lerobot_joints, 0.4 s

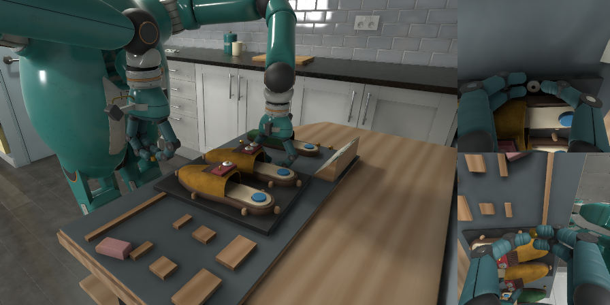R joints 93 64 -84 126 -89 76 79, 356 -152 933, 1 2 -100, -100 -4 -1, 4, tips 0 -13 130, 12 11 131, -12 6 130. L joints 100 46 -110 93 -81 56 60, 471 142 825, -1 1 -100, 100 -5 -1, 20, tips 0 19 129, 12 -19 130, -12 -18 130. Torso joints 479. Base. Camera 778 -490 1192, -53 73 -43, 81 58 0
{"right_j1.pos": 93.5, "right_j2.pos": 64.4, "right_j3.pos": -83.8, "right_j4.pos": 126.4, "right_j5.pos": -89.4, "right_j6.pos": 76.2, "right_j7.pos": 79.2, "right_grip.pos": 3, "right_thumb_x.pos": 0.0, "right_thumb_y.pos": -12.7, "right_thumb_z.pos": 130.0, "right_index_x.pos": 11.5, "right_index_y.pos": 11.0, "right_index_z.pos": 131.4, "right_middle_x.pos": -11.5, "right_middle_y.pos": 5.6, "right_middle_z.pos": 129.7, "left_j1.pos": 100.1, "left_j2.pos": 45.8, "left_j3.pos": -109.7, "left_j4.pos": 92.7, "left_j5.pos": -81.1, "left_j6.pos": 56.1, "left_j7.pos": 59.5, "left_grip.pos": 16, "left_thumb_x.pos": 0.0, "left_thumb_y.pos": 18.9, "left_thumb_z.pos": 129.0, "left_index_x.pos": 11.5, "left_index_y.pos": -18.7, "left_index_z.pos": 130.4, "left_middle_x.pos": -11.5, "left_middle_y.pos": -18.2, "left_middle_z.pos": 130.3, "t1.pos": 478.6, "forward.pos": 0.0, "left.pos": 0.0, "turn_left.pos": 0.0}

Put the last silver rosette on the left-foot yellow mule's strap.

{"right_j1.pos": 93.5, "right_j2.pos": 64.4, "right_j3.pos": -83.7, "right_j4.pos": 126.4, "right_j5.pos": -89.3, "right_j6.pos": 76.3, "right_j7.pos": 79.2, "right_grip.pos": 0, "right_thumb_x.pos": 0.0, "right_thumb_y.pos": -11.1, "right_thumb_z.pos": 129.3, "right_index_x.pos": 11.5, "right_index_y.pos": 7.3, "right_index_z.pos": 129.4, "right_middle_x.pos": -11.5, "right_middle_y.pos": 6.0, "right_middle_z.pos": 129.7, "left_j1.pos": 100.1, "left_j2.pos": 45.7, "left_j3.pos": -110.0, "left_j4.pos": 93.0, "left_j5.pos": -81.7, "left_j6.pos": 55.6, "left_j7.pos": 60.2, "left_grip.pos": 7, "left_thumb_x.pos": 0.0, "left_thumb_y.pos": 16.0, "left_thumb_z.pos": 129.0, "left_index_x.pos": 11.5, "left_index_y.pos": -10.6, "left_index_z.pos": 130.4, "left_middle_x.pos": -11.5, "left_middle_y.pos": -13.6, "left_middle_z.pos": 130.7, "t1.pos": 478.3, "forward.pos": -0.2, "left.pos": 0.0, "turn_left.pos": 0.0}
